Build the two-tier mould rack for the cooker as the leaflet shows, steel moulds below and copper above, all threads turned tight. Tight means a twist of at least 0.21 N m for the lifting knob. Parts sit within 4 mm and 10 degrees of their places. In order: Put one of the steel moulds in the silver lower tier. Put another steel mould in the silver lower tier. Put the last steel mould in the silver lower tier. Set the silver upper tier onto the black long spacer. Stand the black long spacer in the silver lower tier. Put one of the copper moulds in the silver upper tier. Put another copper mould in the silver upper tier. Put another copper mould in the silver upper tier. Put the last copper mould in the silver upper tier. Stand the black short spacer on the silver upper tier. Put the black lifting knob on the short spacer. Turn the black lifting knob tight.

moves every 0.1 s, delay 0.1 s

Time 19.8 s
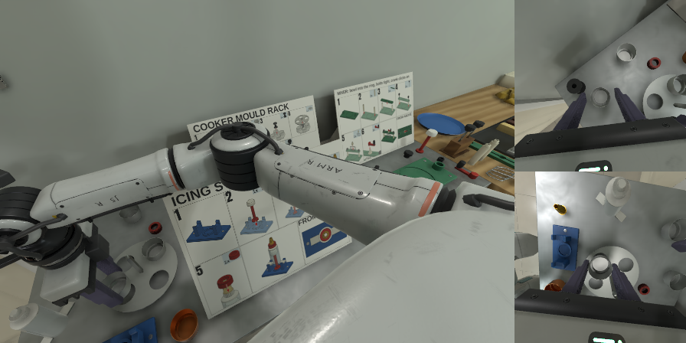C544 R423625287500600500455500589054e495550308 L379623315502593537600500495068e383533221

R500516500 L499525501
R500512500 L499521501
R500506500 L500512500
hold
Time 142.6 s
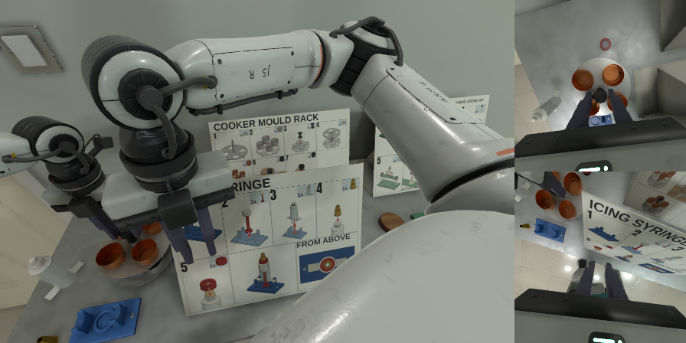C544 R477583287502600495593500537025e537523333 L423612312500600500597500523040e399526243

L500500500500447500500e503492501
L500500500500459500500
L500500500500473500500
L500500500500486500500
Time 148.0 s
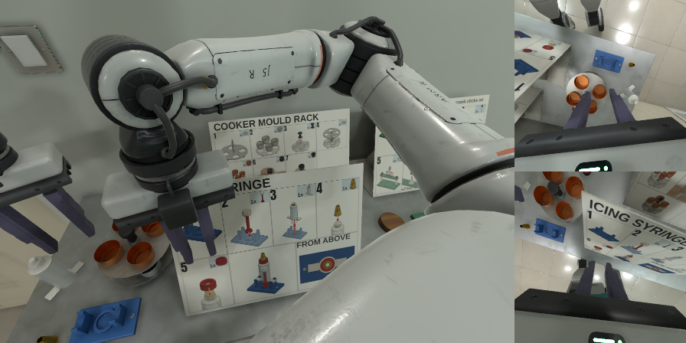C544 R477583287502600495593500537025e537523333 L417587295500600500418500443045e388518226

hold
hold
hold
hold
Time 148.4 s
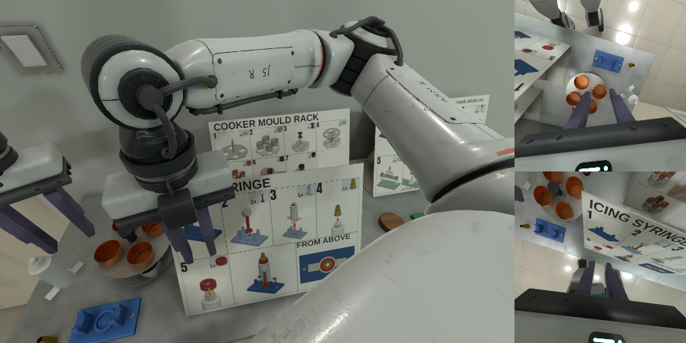C544 R477583287502600495593500537025e537523333 L417587295500600500418500443045e388518226

hold
hold
hold
hold
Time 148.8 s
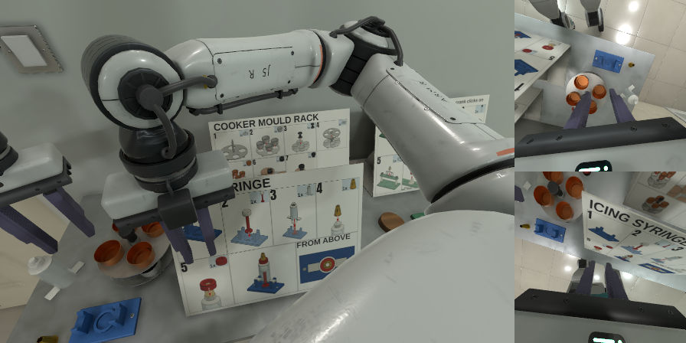C544 R477583287502600495593500537025e537523333 L417587295500600500418500443045e388518226

done
